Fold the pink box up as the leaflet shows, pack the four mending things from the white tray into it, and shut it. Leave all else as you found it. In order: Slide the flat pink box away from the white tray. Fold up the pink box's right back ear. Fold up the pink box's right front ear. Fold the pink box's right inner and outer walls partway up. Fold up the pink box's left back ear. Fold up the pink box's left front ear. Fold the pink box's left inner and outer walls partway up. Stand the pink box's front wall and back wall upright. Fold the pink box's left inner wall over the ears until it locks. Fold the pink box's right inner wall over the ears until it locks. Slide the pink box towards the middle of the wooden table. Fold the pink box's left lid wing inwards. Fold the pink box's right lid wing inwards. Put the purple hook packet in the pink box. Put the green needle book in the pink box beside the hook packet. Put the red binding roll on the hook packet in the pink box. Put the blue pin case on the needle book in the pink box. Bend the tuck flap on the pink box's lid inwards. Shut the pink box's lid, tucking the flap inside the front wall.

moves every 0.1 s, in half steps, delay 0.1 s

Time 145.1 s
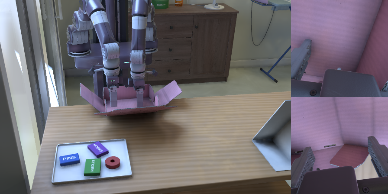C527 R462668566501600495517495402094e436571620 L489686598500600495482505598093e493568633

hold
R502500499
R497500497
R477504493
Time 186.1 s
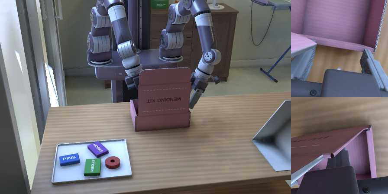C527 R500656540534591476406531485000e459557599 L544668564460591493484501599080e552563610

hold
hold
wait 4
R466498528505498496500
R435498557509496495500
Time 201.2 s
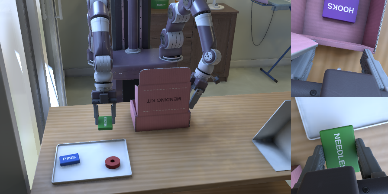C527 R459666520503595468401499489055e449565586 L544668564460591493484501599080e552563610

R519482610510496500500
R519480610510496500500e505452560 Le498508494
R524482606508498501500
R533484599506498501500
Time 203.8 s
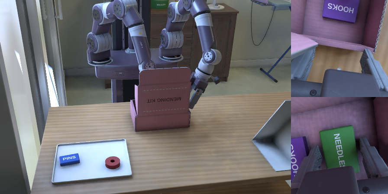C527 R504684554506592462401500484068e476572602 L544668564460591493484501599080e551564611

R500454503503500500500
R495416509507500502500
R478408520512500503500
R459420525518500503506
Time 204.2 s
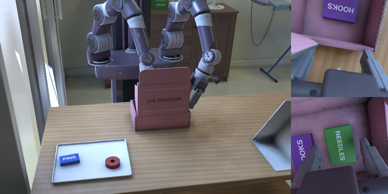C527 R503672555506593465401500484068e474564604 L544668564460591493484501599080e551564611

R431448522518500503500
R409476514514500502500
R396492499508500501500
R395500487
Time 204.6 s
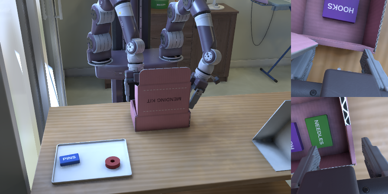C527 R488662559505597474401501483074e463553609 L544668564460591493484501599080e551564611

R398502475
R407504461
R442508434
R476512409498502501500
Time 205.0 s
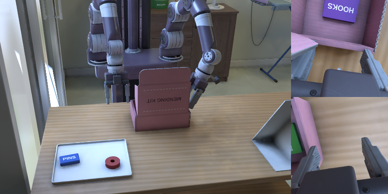C527 R467663552505597475401501483074e452551606 L544668564460591493484501599080e551564611

R494514397496502501500
R500516392493500501500
R503514392493500501500
R503514392493500501500
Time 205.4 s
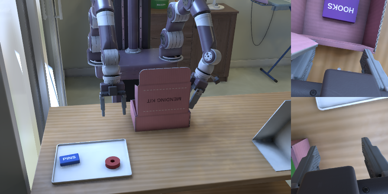C527 R466666530505596473401500484074e452559593 L544668564460591493484501599080e551564611

R503514392492500499500
R503516392
R504516394494500499500
R504514394492500499500
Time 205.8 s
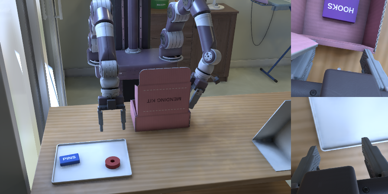C527 R467669507505595470401500484074e453571580 L544668564460591493484501599080e551564611

R503514392492500499500
R504514399492500499500
R503508436
R500502477
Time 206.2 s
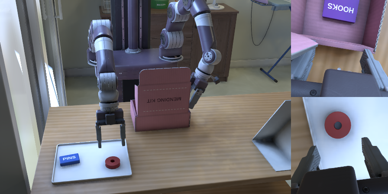C527 R468672486506594466401500484074e453588569 L544668564460591493484500599080e551564611

hold
R500500500
R502502496
R504516476
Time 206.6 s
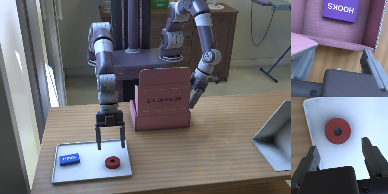C527 R468672485506593465401500484074e453591568 L544668564460591493484501599080e551564611

R507530458
R506538462
R504538473
R503534485
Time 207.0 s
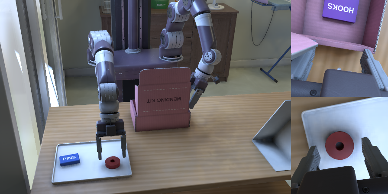C527 R469678478506594465401500484074e454603563 L544668564460591493484501599080e551564611

R502528493
R500516497
hold
hold
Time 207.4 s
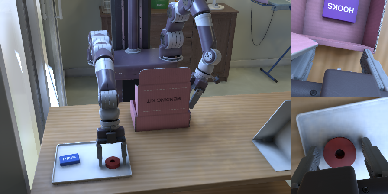C527 R469683476506593465401500484074e454611562 L544668564460591493484501599080e551564611

R500500500500500500497
hold
R500500500500500500497
hold
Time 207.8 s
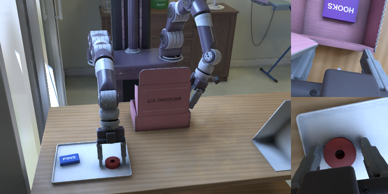C527 R469684476506593465401500484068e454612562 L544668564460591493484501599080e551564611

R500500500500500500497
hold
R500500500500500500497
hold
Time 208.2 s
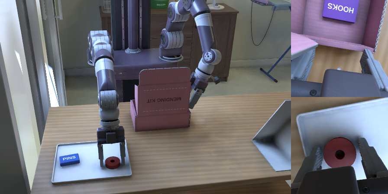C527 R469684476506593465401500484062e454612562 L544668564460591493484501599080e551564611

R501500502500500500497
hold
R500500500500500500497
hold
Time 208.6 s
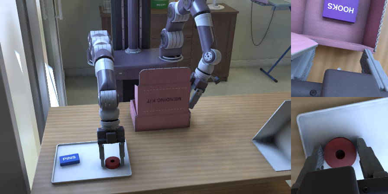C527 R469684476506593465401500484056e454612562 L544668564460591493484501599080e551564611

R500500500500500500497
hold
R501500502500500500497
hold
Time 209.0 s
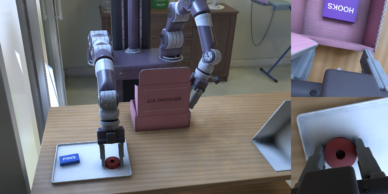C527 R469684476506593465401500484053e454612562 L544668564460591493484501599080e551564611

hold
hold
R497472512
R496446527
R495442555501500502500
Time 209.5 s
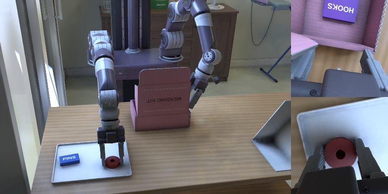C527 R469682477506594465401500484053e454608562 L544668564460591493484500599080e551564611

R495458583504500502500
R496468601506500501500
R495476609507500499500
R494478610507500499500
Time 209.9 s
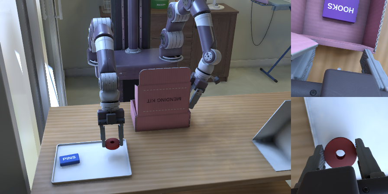C527 R468672493505594466401500484053e454584571 L544668564460591493484500599080e551564611

R495480609507500502500
R496480611507500502500
R497480608507500502500
R495480609508500501500
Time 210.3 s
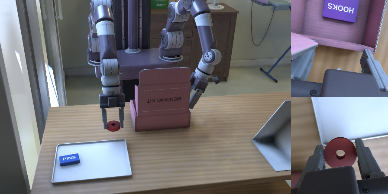C527 R467668516505595469401500484053e453567584 L544668564460591493484500599080e551564611

R495480609508500501500
R495480609
R498480607507500502500
R515484598
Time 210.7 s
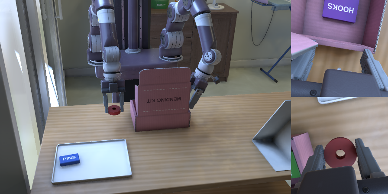C527 R466663542504596473401500484053e452553603 L544668564460591493484501599080e551564611

R538488585506500501500e513472548 Le498508494
R569492557e510486522 Le500500490
R596496530
R607502519500500500500
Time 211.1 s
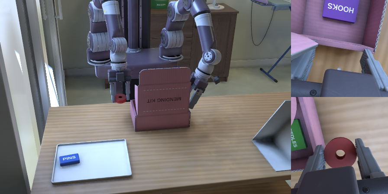C527 R474660557504597475401500484053e454550610 L544668564460592493484501599080e551564610

R611502516
R611504511496500498500
R612508502493500498500
R613512497492498496500
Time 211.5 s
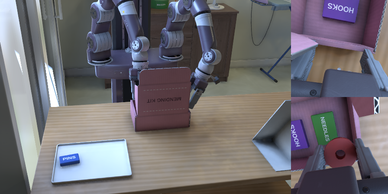C527 R500661561503596473401499484053e469555610 L544668564460591493484501599080e551563610

R609516492492498496500
R591536486490500498500
R566558480489500496500
R536570484
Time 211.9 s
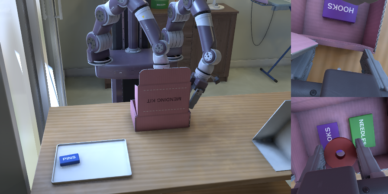C527 R519666559504595468401499484053e480562608 L544668564460591493484501599080e551563610

R514566492
R503550495
R500530497
R500512500499500498500
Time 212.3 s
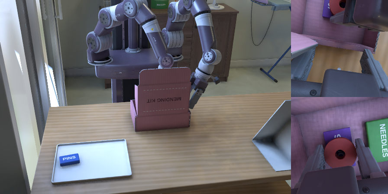C527 R524679557505594466401499484053e487571604 L544668564460591493484501599080e552563610

R500502500
hold
R499502498
R499502498500500500513
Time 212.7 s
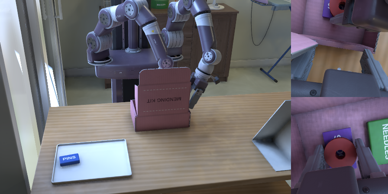C527 R524681557506594465401500484053e487572604 L544668564460591493484501599080e552563610

hold
hold
hold
R500492500
R495456504503500500500
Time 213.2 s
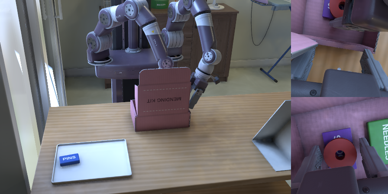C527 R524681557506594465401500484066e487572604 L544668564460591493484501599080e552563610

R485422510507500502500
R454424514511500501500
R423444513511500501500
R405464510510500502500
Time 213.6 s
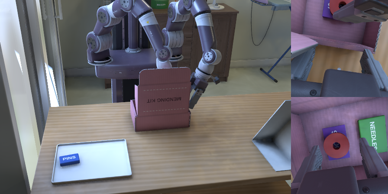C527 R520668559505595469401500484066e480563607 L544668564460591493484501599080e552563610

R397478506510500502518
R393488498
R394494493504498502500
R395498487503496503500
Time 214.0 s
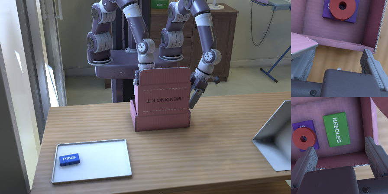C527 R499663560505597474401501483084e467555609 L544668564460591493484501599080e552563610

R395500484503496503500
R394500483501496502500
R397500477501496502500
R411504456501496502500
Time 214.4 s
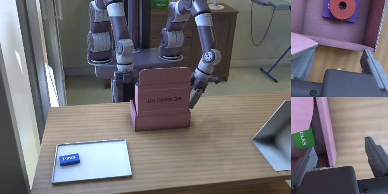C527 R476663557506597476402501480084e455551608 L544668564460591493484501599080e552563610

R425510432500496500500
R436512418
R443512410496498501500
R448514406496496501500
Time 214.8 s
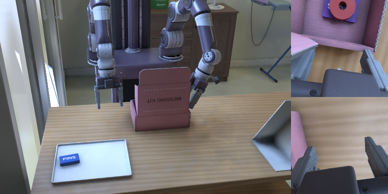C527 R460664544507597476403501477084e448554600 L544668564460591493484501599080e552563610

R449514405496496501500
R448514406496496501500
R449514408494496499500
R449512408494496499500
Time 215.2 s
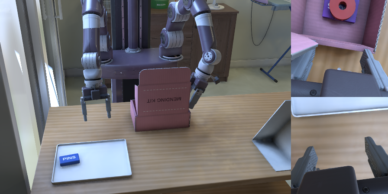C527 R448667524507596475403501474084e442562588 L544668564460591493484501599080e552563610

R449512408496496501500
R450514406496496501500
R449514405494496499500
R448512406494496499500
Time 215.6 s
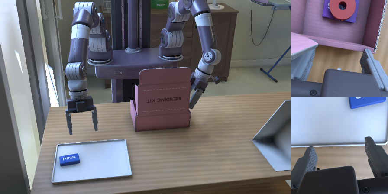C527 R438670504509596473404500471084e436574576 L544668564460591493484501599080e552563610

R453512412494496499500
R469508445
R489502480
hold
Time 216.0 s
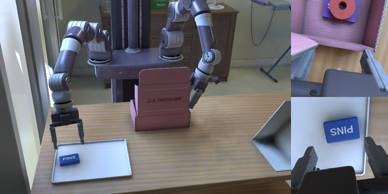C527 R428673488510595471405501468084e431590567 L544668564460592493484500599080e552563610

hold
R510516477500502500500
R518532455
R517540461
